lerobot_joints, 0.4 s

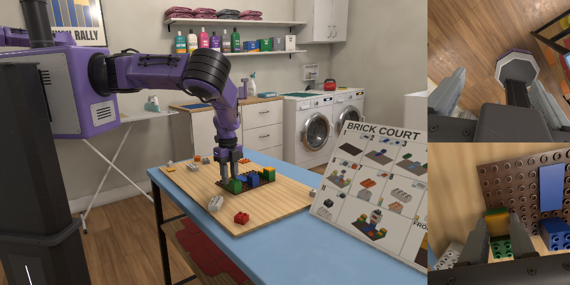R joints 88 118 58 124 50 73 -57, 243 -489 54, -1 -1 -100, 73 -68 0, 31. L joints 152 49 37 102 -23 -102 65, 477 294 387, 0 0 -100, 0 -100 0, 94. Torso joints 816. Camera -641 -679 444, 93 25 -27, 24 -97 -6
{"right_j1.pos": 88.1, "right_j2.pos": 118.1, "right_j3.pos": 57.6, "right_j4.pos": 123.6, "right_j5.pos": 49.7, "right_j6.pos": 73.2, "right_j7.pos": -56.8, "right_grip.pos": 33, "left_j1.pos": 152.5, "left_j2.pos": 49.3, "left_j3.pos": 36.7, "left_j4.pos": 102.3, "left_j5.pos": -23.2, "left_j6.pos": -102.1, "left_j7.pos": 64.8, "left_grip.pos": 100, "t1.pos": 816.0}

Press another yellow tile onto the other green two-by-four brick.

{"right_j1.pos": 88.9, "right_j2.pos": 117.0, "right_j3.pos": 55.4, "right_j4.pos": 121.7, "right_j5.pos": 50.5, "right_j6.pos": 71.0, "right_j7.pos": -56.4, "right_grip.pos": 0, "left_j1.pos": 151.9, "left_j2.pos": 48.3, "left_j3.pos": 37.1, "left_j4.pos": 101.6, "left_j5.pos": -22.8, "left_j6.pos": -102.1, "left_j7.pos": 64.8, "left_grip.pos": 100, "t1.pos": 814.8}
